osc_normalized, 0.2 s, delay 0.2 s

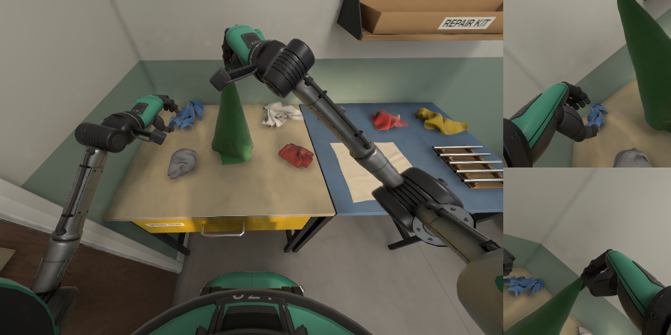R 590 53 1120, 63 32 -71, 63 32 71, 0, tips 15 52 120, 21 57 126, 4 54 125, -13 49 122, -28 51 110. L 577 254 969, 58 -10 -81, -80 13 -58, 46, tips 15 -16 124, 21 -77 125, 4 -77 125, -13 -79 122, -28 -81 109. Base. Head 0 46. Camera 129 1 1300, 61 0 -79, 0 -100 0

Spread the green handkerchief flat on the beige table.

[0.000, 0.000, 0.000, 0.000, 0.000, 0.000, 1.00, 0.000, 0.000, 0.000, 0.000, 0.000, 0.000, 0.000, 0.000, 0.000, 0.000, 0.000, 0.000, 0.000, 0.000, 0.000, 0.000, 0.000, 0.000, 0.000, 0.000, 0.000, 0.04, 0.000, 0.000, 0.000, 0.000, 0.000, 0.000, 0.000, 0.000, 0.000, 0.000, 0.000, 0.000, 0.000, 0.000, 0.000, 0.000, 0.000, 0.000, 0.000, 0.000]
